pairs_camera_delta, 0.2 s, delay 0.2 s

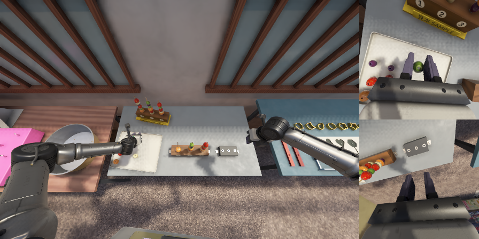R 381 111 638, 0 43 90, 99 9 -4, 24. L -296 112 840, -2 -23 97, 100 -2 1, 25. Base. Head 6 64. Camera 941, 0 -43 -90

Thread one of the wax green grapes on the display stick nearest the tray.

R: position x=+0 y=+0 z=+0 rotation rx=+0.1 ry=+0.0 rz=+0.0 | L: position x=+79 y=+12 z=-60 rotation rx=+0.0 ry=+1.2 rz=+1.5 grip=-5 | base forward=+0 left=+0 turn_left=+0.0 | head pan=+0.1 tilt=+0.0
